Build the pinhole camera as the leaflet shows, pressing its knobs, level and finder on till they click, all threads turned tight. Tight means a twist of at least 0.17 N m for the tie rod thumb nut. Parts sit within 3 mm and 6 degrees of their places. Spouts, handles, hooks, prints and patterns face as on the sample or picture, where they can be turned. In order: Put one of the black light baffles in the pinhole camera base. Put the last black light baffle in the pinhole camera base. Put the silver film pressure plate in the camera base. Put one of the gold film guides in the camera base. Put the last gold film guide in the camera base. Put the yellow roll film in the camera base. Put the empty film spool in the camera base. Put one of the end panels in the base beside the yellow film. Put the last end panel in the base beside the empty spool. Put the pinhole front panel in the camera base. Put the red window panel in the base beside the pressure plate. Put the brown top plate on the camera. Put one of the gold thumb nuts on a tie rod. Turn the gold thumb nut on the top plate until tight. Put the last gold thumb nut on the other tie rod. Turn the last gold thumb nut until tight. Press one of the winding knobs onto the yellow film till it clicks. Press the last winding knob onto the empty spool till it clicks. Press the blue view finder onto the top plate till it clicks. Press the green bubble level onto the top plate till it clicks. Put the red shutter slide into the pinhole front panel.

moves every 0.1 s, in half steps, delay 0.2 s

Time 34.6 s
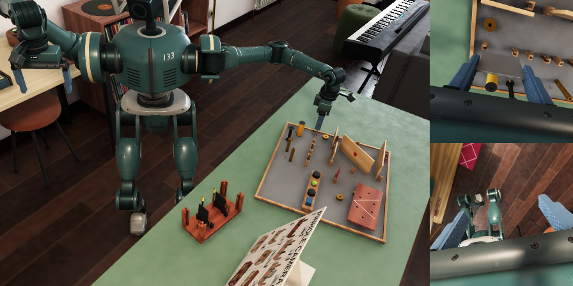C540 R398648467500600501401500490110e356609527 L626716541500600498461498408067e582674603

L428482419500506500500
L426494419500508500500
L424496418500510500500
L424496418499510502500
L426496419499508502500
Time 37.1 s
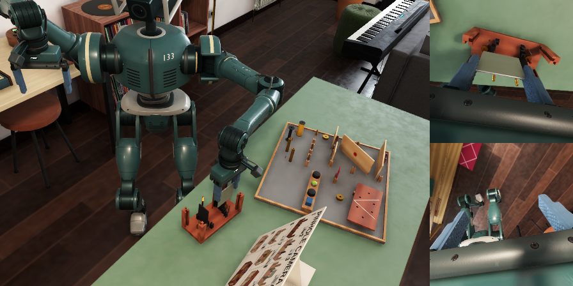C540 R398648467500600501401500490110e356609527 L526710434499600500430500428067e562659503

L501546498
L502530501
L500514500
hold
hold
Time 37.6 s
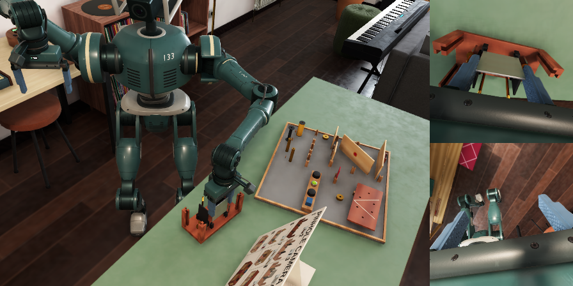C540 R398648467500600501401500490110e356609527 L524722432499600500430499429067e557664500

hold
L502500501
L502502501
L502506501500502500500
L502510501
L500512500
L500512500
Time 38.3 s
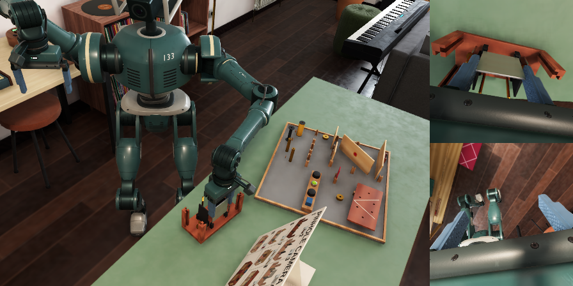C540 R398648467500600501401500490110e356609527 L524723432499600499429499429067e557665500

L500510500
L500512500
L500512500
L500512500
L500510500
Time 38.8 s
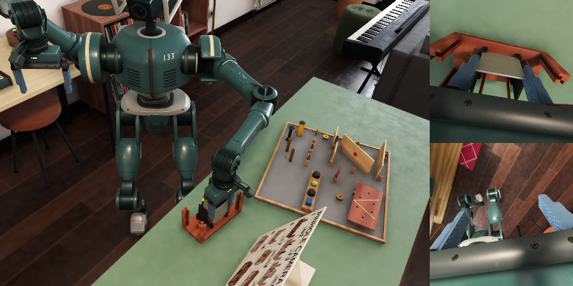C540 R398648467500600501401500490110e356609527 L524726432499600499429499430067e557666500

L500510500
L500510500
hold
L500502500
hold
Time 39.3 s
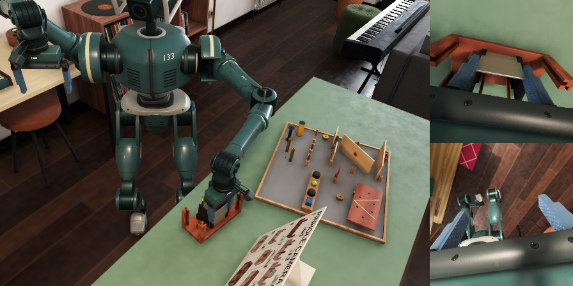C540 R398648467500600501401500490110e356609527 L524729432499600499429499430067e557668499

hold
L500502500502500501510
L500502500502500501508
hold
hold
hold
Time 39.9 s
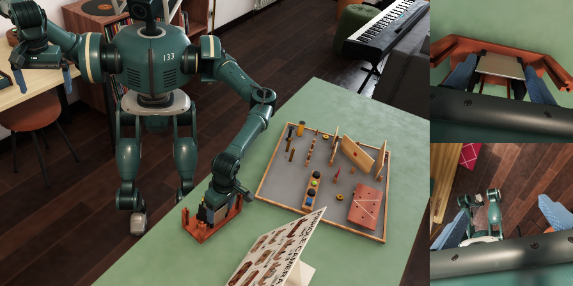C540 R398648467500600501401500490110e356609527 L524729432499600500429499430075e557668499

hold
hold
hold
L500486500
L500472500
L500448500
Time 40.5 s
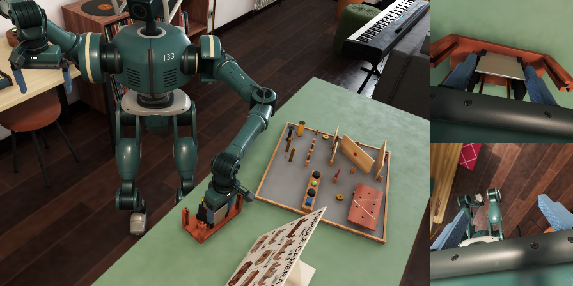C540 R398648467500600501401500490110e356609527 L524729432499600500429499430075e557668499

L504434506
L529444530500498500500
L554464558500494500461
L569482573500490500500
L570494575500490500500
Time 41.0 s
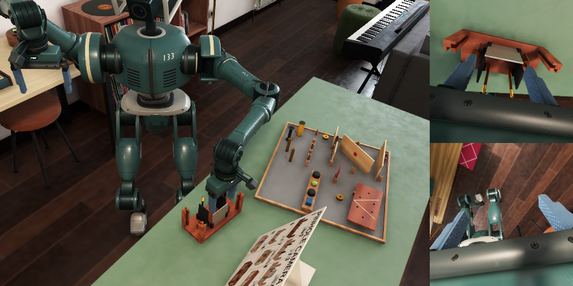C540 R397648467500600501401500490110e356609527 L526717434499600500429499429075e560662502

L569500577500488500500
L571502578500486500500
L572502576500486500500
L572502576502488501500
L572502576502488501500
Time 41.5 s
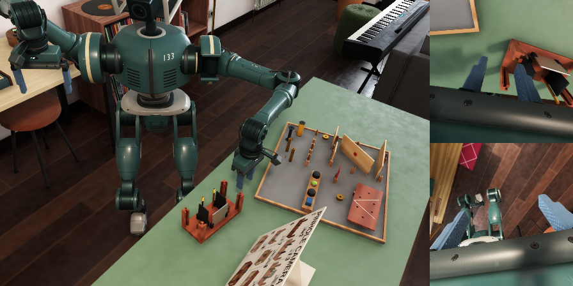C540 R398648467500600501401500490110e356609527 L545714455499600499437499422039e580662522

L571504578503488499500
L571504578501486498500
L570502575500486500500
L570502575500488500500
L571502578500488500500
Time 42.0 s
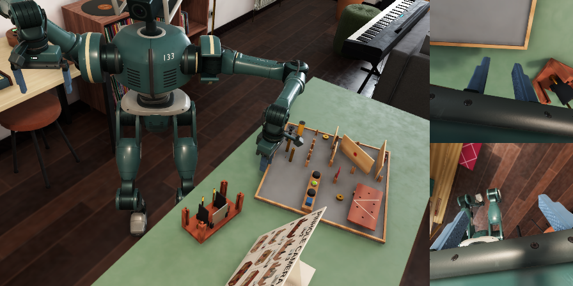C540 R398648467500600501401500490110e356609527 L565715475500600499447499415036e591664547

L571502578502486501500
L570504575502488501500
L564506570501490498500
L558506564501492498500
L548510551
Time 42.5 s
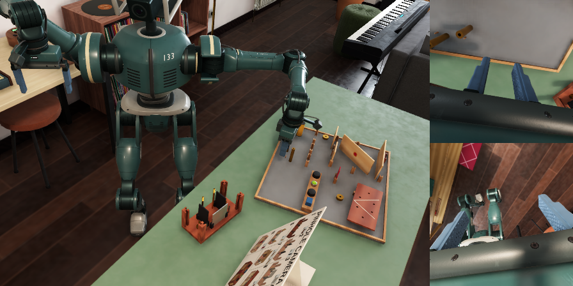C540 R398648467500600501401500490110e356609527 L584716496499600499458498409036e593666572

L536514539500498500500
L519518521
L506518507
L500512500
hold
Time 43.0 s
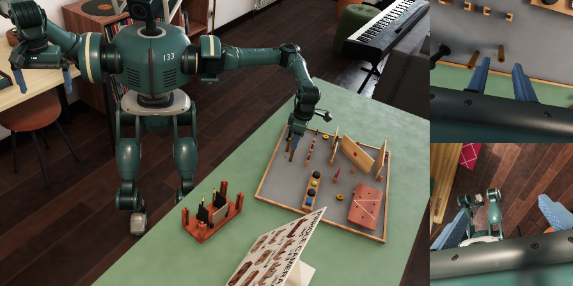C540 R398648467500600501401500490110e356609527 L595719508500600498461498408036e590667585

hold
hold
L498512499500500500488
L498524499
L498534499
L500538500
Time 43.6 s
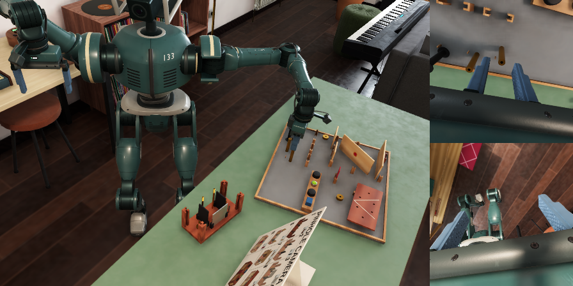C540 R398648467500600501401500490110e356609527 L595722508500600499461499408033e590667585

L500530500
L500518500
L500508500
hold
hold
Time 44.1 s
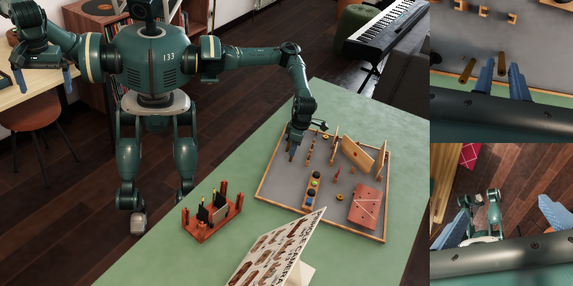C540 R398648467500600501401500490110e356609527 L595729508500600499461499408024e591666584

L500500500500500500476
hold
hold
hold
hold
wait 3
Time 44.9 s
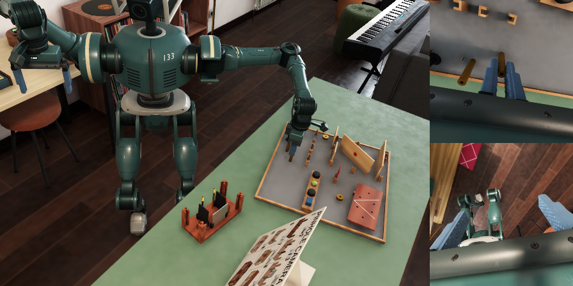C540 R398648467500600501401500490110e356609527 L595730508500600499461499408011e591666584

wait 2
L498486499
L496472494
L478464475500496500500
L457464453500492500500
L442464436502484501500
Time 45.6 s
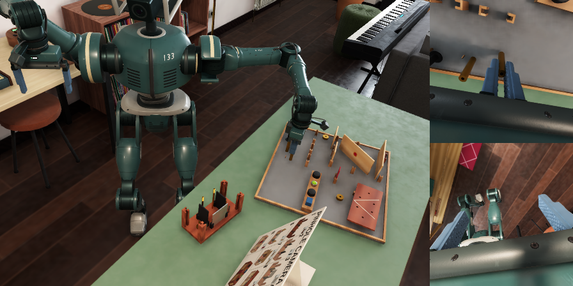C540 R398648467500600501401500490110e356609527 L595727508500600499461499408010e591666584

L433464426502476501500
L429466422500472500500
L428468424498470499500e501490411
Re498496499 L428468424498470499500e492482410
L428468424500470500500
